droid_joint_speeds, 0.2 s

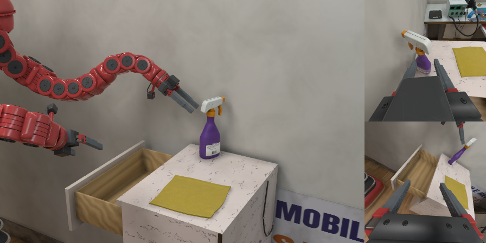R joints 40 28 -20 4 52 -33 74, 674 -16 1036, -6 82 -57, 91 28 30, 80. L joints 54 18 -23 18 -10 -26 -20, 791 435 1049, 81 10 -58, 14 -99 2, 46. Torso joints 680. Camera 1496 -916 1590, -45 81 -36, 87 49 1

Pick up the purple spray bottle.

[0.00, 0.00, 0.00, 0.00, 0.00, 0.00, 0.00, 0.00, -0.05, -0.01, 0.01, 0.01, -0.06, 0.01, 0.01, 0.42, 0.000]
